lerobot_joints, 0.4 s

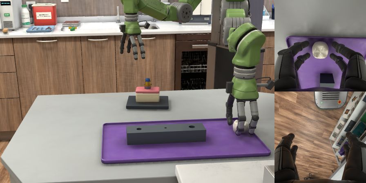R joints -9 -59 95 77 119 149 38, 357 -152 108, 0 0 -100, 0 100 0, 126, tips 18 -74 147, 18 74 147, -18 74 147, -18 -74 147. L joints 53 0 62 39 44 -125 -122, 365 573 25, 0 0 -100, 39 92 0, 56, tips 19 36 146, 18 -36 146, -18 -36 147, -18 35 147. Torso joints 767. Base. Camera 1073 1292 449, -43 -85 -31, -89 46 -1
{"right_j1.pos": -9.2, "right_j2.pos": -59.0, "right_j3.pos": 95.4, "right_j4.pos": 76.6, "right_j5.pos": 119.0, "right_j6.pos": 149.0, "right_j7.pos": 38.2, "right_grip.pos": 100, "right_thumb_x.pos": 18.4, "right_thumb_y.pos": -73.8, "right_thumb_z.pos": 146.7, "right_index_x.pos": 18.4, "right_index_y.pos": 73.6, "right_index_z.pos": 146.7, "right_middle_x.pos": -18.4, "right_middle_y.pos": 73.6, "right_middle_z.pos": 146.7, "right_ring_x.pos": -18.4, "right_ring_y.pos": -73.6, "right_ring_z.pos": 146.7, "left_j1.pos": 52.7, "left_j2.pos": -0.5, "left_j3.pos": 62.2, "left_j4.pos": 38.7, "left_j5.pos": 44.0, "left_j6.pos": -125.4, "left_j7.pos": -121.9, "left_grip.pos": 44, "left_thumb_x.pos": 18.6, "left_thumb_y.pos": 36.1, "left_thumb_z.pos": 146.4, "left_index_x.pos": 18.4, "left_index_y.pos": -35.8, "left_index_z.pos": 146.5, "left_middle_x.pos": -18.4, "left_middle_y.pos": -35.6, "left_middle_z.pos": 146.5, "left_ring_x.pos": -18.4, "left_ring_y.pos": 35.5, "left_ring_z.pos": 146.6, "t1.pos": 767.4, "forward.pos": 0.0, "left.pos": 0.0, "turn_left.pos": 0.0}

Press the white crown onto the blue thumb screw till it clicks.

{"right_j1.pos": -9.2, "right_j2.pos": -58.9, "right_j3.pos": 95.4, "right_j4.pos": 76.5, "right_j5.pos": 119.0, "right_j6.pos": 149.0, "right_j7.pos": 38.2, "right_grip.pos": 100, "right_thumb_x.pos": 18.4, "right_thumb_y.pos": -73.8, "right_thumb_z.pos": 146.7, "right_index_x.pos": 18.4, "right_index_y.pos": 73.6, "right_index_z.pos": 146.7, "right_middle_x.pos": -18.4, "right_middle_y.pos": 73.6, "right_middle_z.pos": 146.7, "right_ring_x.pos": -18.4, "right_ring_y.pos": -73.6, "right_ring_z.pos": 146.7, "left_j1.pos": 52.7, "left_j2.pos": -0.4, "left_j3.pos": 62.2, "left_j4.pos": 38.7, "left_j5.pos": 43.9, "left_j6.pos": -125.4, "left_j7.pos": -121.9, "left_grip.pos": 24, "left_thumb_x.pos": 18.6, "left_thumb_y.pos": 22.9, "left_thumb_z.pos": 146.4, "left_index_x.pos": 18.4, "left_index_y.pos": -22.9, "left_index_z.pos": 146.5, "left_middle_x.pos": -18.4, "left_middle_y.pos": -22.8, "left_middle_z.pos": 146.5, "left_ring_x.pos": -18.4, "left_ring_y.pos": 23.6, "left_ring_z.pos": 146.7, "t1.pos": 767.4, "forward.pos": 0.1, "left.pos": 0.0, "turn_left.pos": 0.0}
